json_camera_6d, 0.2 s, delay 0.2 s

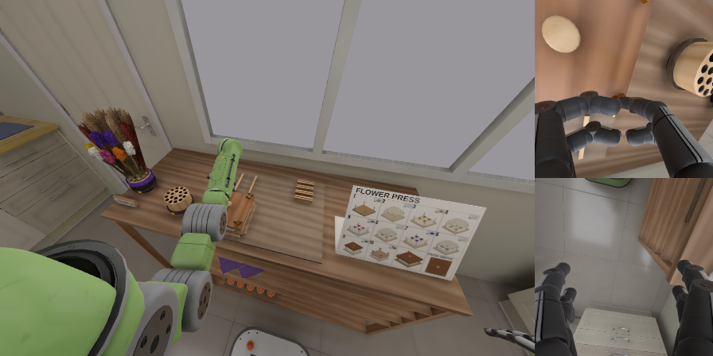R 586 445 401, 0 72 70, 3 -70 71, 126, tips 18 -74 147, 18 74 147, -18 74 147, -18 -74 147. L -229 53 852, -34 65 68, -94 -26 -23, 0, tips 0 0 147, 18 -11 108, -18 -11 108, -18 11 109. Base. Camera 752, 0 -71 -70
{"right": {"position": [0.586, 0.445, 0.401], "rotation": [-0.999, -0.023, 0.024, 0.033, -0.699, 0.715], "gripper": 0.126, "thumb": [0.018, -0.074, 0.147], "index": [0.018, 0.074, 0.147], "middle": [-0.018, 0.074, 0.147], "ring": [-0.018, -0.074, 0.147]}, "left": {"position": [-0.229, 0.053, 0.852], "rotation": [-0.028, 0.717, -0.697, -0.938, -0.259, -0.229], "gripper": 0.000, "thumb": [0.000, 0.000, 0.147], "index": [0.018, -0.011, 0.108], "middle": [-0.018, -0.011, 0.108], "ring": [-0.018, 0.011, 0.109]}, "base": [0.000, 0.000, 0.000]}

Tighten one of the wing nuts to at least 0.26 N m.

{"right": {"position": [0.586, 0.445, 0.400], "rotation": [-0.999, -0.023, 0.024, 0.033, -0.699, 0.714], "gripper": 0.126, "thumb": [0.018, -0.074, 0.147], "index": [0.018, 0.074, 0.147], "middle": [-0.018, 0.074, 0.147], "ring": [-0.018, -0.074, 0.147]}, "left": {"position": [-0.229, 0.052, 0.856], "rotation": [0.540, 0.695, -0.475, -0.803, 0.255, -0.539], "gripper": 0.000, "thumb": [0.000, -0.001, 0.147], "index": [0.018, -0.011, 0.108], "middle": [-0.018, -0.011, 0.109], "ring": [-0.018, 0.011, 0.109]}, "base": [0.000, 0.000, 0.000]}
